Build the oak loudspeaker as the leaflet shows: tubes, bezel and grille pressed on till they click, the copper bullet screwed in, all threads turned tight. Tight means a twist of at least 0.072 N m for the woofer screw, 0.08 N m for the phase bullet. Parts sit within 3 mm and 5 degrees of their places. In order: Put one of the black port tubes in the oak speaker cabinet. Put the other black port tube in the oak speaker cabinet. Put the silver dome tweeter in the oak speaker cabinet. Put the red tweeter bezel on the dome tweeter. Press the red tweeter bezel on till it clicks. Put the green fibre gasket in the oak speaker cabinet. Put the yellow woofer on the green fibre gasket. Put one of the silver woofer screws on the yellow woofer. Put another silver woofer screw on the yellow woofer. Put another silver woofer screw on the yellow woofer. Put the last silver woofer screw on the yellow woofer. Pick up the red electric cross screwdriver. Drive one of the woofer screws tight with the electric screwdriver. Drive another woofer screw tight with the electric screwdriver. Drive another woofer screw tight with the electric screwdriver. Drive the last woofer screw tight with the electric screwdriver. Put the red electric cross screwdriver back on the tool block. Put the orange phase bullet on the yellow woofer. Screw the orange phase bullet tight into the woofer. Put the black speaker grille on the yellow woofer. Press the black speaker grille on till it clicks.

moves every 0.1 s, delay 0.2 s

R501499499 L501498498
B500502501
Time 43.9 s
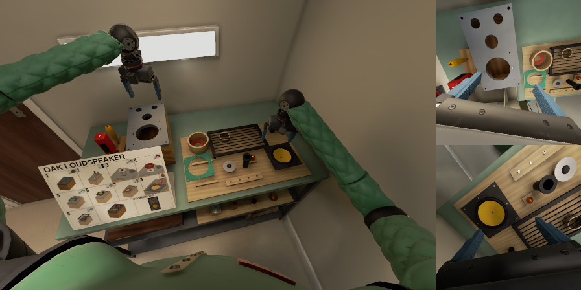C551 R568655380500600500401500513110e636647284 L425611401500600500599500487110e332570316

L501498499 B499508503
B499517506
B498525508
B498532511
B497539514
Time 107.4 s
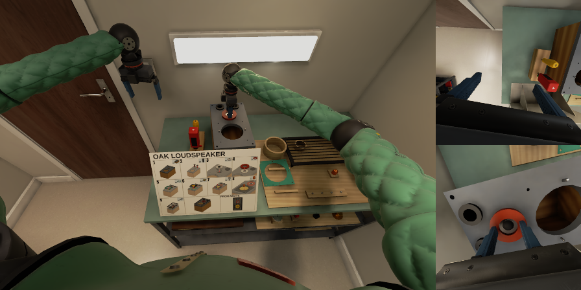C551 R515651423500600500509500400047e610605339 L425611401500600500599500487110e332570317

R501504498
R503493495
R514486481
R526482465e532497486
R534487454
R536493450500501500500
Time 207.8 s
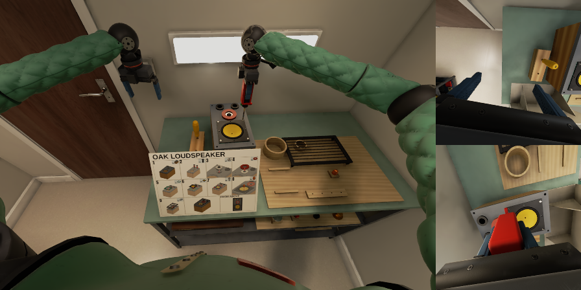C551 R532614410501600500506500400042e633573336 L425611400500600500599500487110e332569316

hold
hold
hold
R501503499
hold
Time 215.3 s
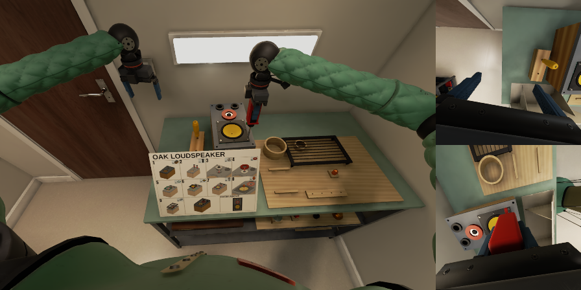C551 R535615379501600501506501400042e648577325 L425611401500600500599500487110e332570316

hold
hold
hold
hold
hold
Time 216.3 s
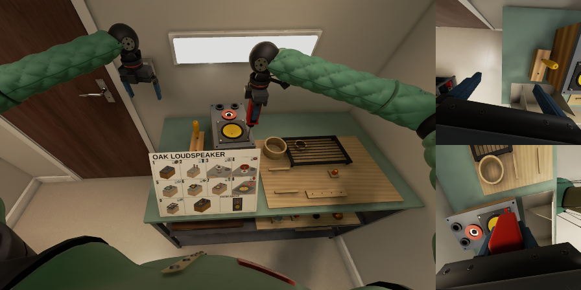C551 R535615379501600501507501400042e648577325 L425611401500600500599500487110e332570316

hold
hold
hold
hold
R501496498501499500500
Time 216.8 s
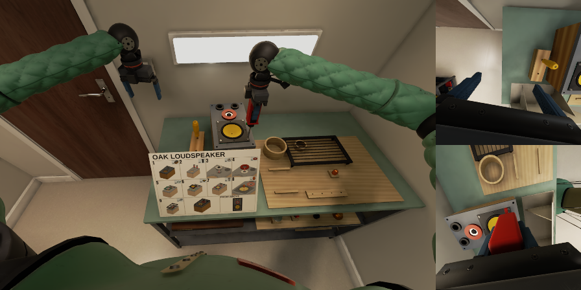C551 R535615378501600501507501400042e648577324 L425611400500600500599500487110e331569315

R501494498500498500500
R501487499
R498481498500499500500
R484483497
R469489495500500500500
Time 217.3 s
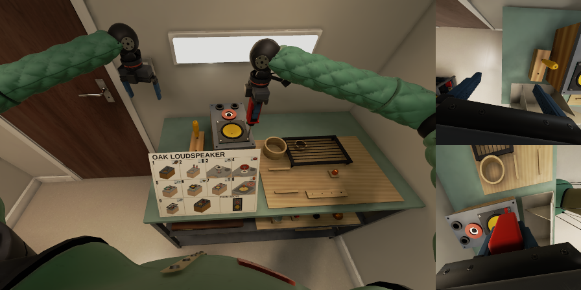C551 R534611378501600501509501400042e647575325 L425611400500600500599500487110e331569315

R458494495
R452497495
R456499495e462496525
R461498495500501500500e470481522
R473498495e478481516
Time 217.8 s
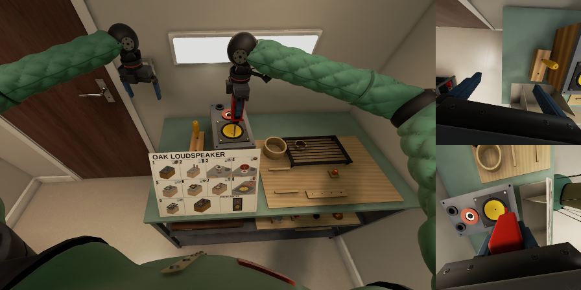C551 R514609376502600501509501400042e631574337 L425611400500600500599500487110e332569315

R481499495
R490502497
R496503499
hold
hold
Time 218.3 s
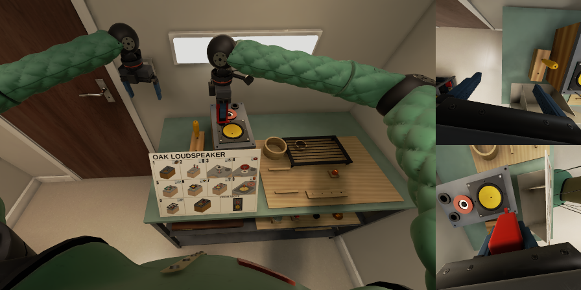C551 R504610375501600501508501400042e624570341 L425611400500600500599500487110e332569316

hold
hold
R501499498
R501501498
R501502499
R501502499
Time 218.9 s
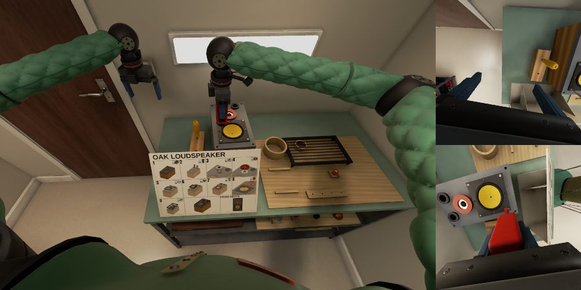C551 R504611375501600501508501400042e624570341 L425611400500600500599500487110e332569315

R501502498
R501502498
R501502498
R501502499
R501502499
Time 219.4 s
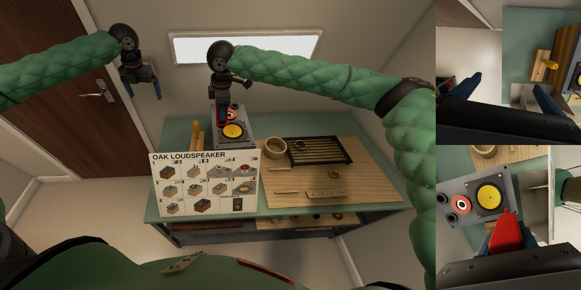C551 R504614375501600501508501400042e624571341 L425611400500600500599500487110e332569315

R501503499
hold
hold
R501504499500501500500
hold
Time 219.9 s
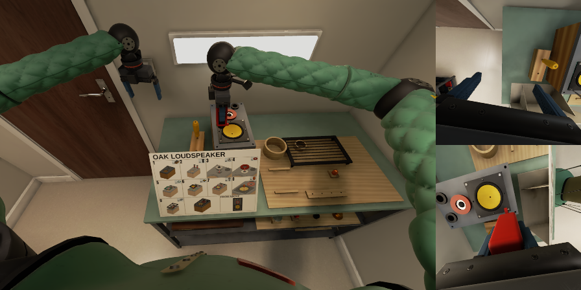C551 R504614376501600501508501400042e624572342 L425611401500600500599500487110e332570316

hold
hold
hold
hold
hold
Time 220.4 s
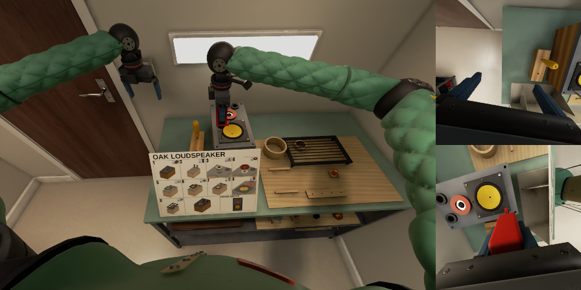C551 R504614376501600501508500400042e624572342 L425611401500600500599500487110e332570316

hold
hold
hold
hold
hold
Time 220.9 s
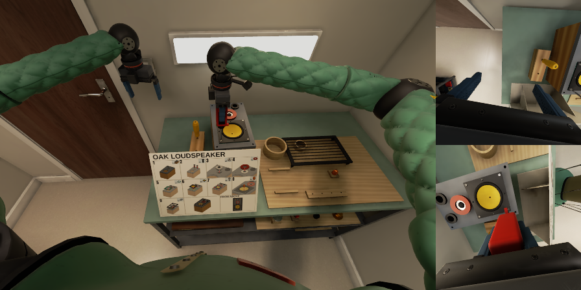C551 R504614376501600500508500400042e624572341 L425611401500600500599500487110e332570316

R501503498
hold
hold
R502503499500501500500
hold
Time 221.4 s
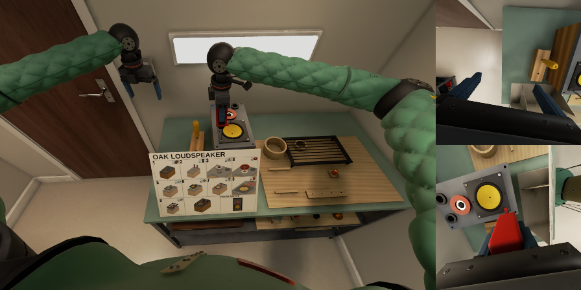C551 R504615375501600501508501400042e624572341 L425611401500600500599500487110e332570316

hold
hold
R501503499
hold
hold
